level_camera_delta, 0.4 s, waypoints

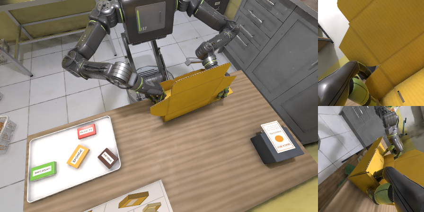R -16 581 322, 11 95 -30, 92 2 39, 3, tips 16 46 122, 23 65 125, 6 65 123, -10 43 56, -22 42 51. L 281 578 358, 23 79 -57, -29 62 73, 55, tips 12 6 125, 22 -61 123, 4 -67 126, -10 -40 66, -21 -39 60. Base. Camera 1447, 1 89 46, 100 -1 0

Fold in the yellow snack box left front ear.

R502509499500500502497t504532480i498484495m500491497r500500500l500500500 L504515496498499498509t502502500i511486504m500500500r500500501l500500500 B500500500
